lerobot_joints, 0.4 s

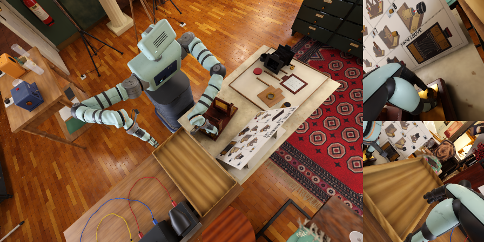R joints 111 120 -73 130 -103 74 -170, 458 -342 254, 0 0 -100, 99 17 0, 81, tips 13 -10 103, 18 89 104, 3 90 105. L joints 109 19 -89 75 95 -109 149, 608 -39 45, 0 0 -100, -85 -53 0, 10, tips 14 -25 105, 12 -57 105, 6 -38 58. Torso joints 109. Base. Camera 872 -261 1037, -43 12 -89, 63 75 -20
{"right_j1.pos": 110.8, "right_j2.pos": 119.6, "right_j3.pos": -73.4, "right_j4.pos": 130.5, "right_j5.pos": -103.2, "right_j6.pos": 74.0, "right_j7.pos": -169.6, "right_grip.pos": 100, "right_thumb_x.pos": 12.6, "right_thumb_y.pos": -10.3, "right_thumb_z.pos": 103.3, "right_index_x.pos": 17.8, "right_index_y.pos": 89.0, "right_index_z.pos": 104.3, "right_middle_x.pos": 3.4, "right_middle_y.pos": 89.6, "right_middle_z.pos": 105.3, "left_j1.pos": 108.6, "left_j2.pos": 19.3, "left_j3.pos": -88.5, "left_j4.pos": 74.7, "left_j5.pos": 94.5, "left_j6.pos": -109.0, "left_j7.pos": 149.0, "left_grip.pos": 13, "left_thumb_x.pos": 14.1, "left_thumb_y.pos": -24.7, "left_thumb_z.pos": 104.6, "left_index_x.pos": 12.2, "left_index_y.pos": -57.5, "left_index_z.pos": 105.0, "left_middle_x.pos": 5.6, "left_middle_y.pos": -37.6, "left_middle_z.pos": 57.6, "t1.pos": 109.2, "forward.pos": 0.0, "left.pos": 0.0, "turn_left.pos": 0.0}

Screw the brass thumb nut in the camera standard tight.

{"right_j1.pos": 110.8, "right_j2.pos": 119.6, "right_j3.pos": -73.4, "right_j4.pos": 130.5, "right_j5.pos": -103.2, "right_j6.pos": 74.0, "right_j7.pos": -169.6, "right_grip.pos": 100, "right_thumb_x.pos": 12.6, "right_thumb_y.pos": -10.3, "right_thumb_z.pos": 103.3, "right_index_x.pos": 17.8, "right_index_y.pos": 89.0, "right_index_z.pos": 104.3, "right_middle_x.pos": 3.4, "right_middle_y.pos": 89.6, "right_middle_z.pos": 105.3, "left_j1.pos": 108.6, "left_j2.pos": 19.3, "left_j3.pos": -88.5, "left_j4.pos": 74.7, "left_j5.pos": 94.5, "left_j6.pos": -109.0, "left_j7.pos": 149.0, "left_grip.pos": 0, "left_thumb_x.pos": 11.3, "left_thumb_y.pos": -35.0, "left_thumb_z.pos": 101.9, "left_index_x.pos": 14.2, "left_index_y.pos": -46.5, "left_index_z.pos": 102.3, "left_middle_x.pos": 5.5, "left_middle_y.pos": -37.7, "left_middle_z.pos": 57.0, "t1.pos": 109.2, "forward.pos": 0.0, "left.pos": -0.2, "turn_left.pos": 0.0}
